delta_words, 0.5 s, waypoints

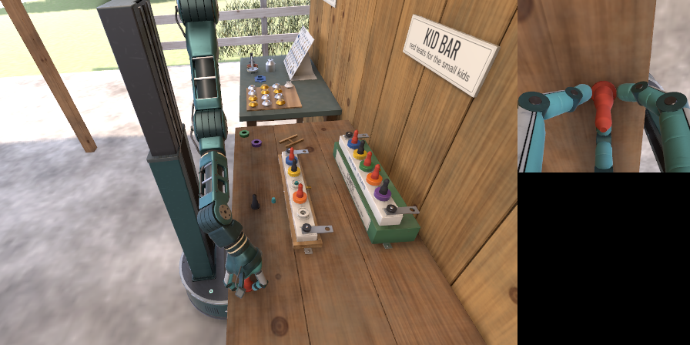R -69 718 390, 0 100 0, -85 0 53, 33, tips 0 -24 152, 22 13 152, -22 13 152. Base. Camera 747, -3 64 77, 100 5 0

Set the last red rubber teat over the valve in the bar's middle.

R down 5 tipaway 0 close 15t500509500i493496500m507496500 B500500500
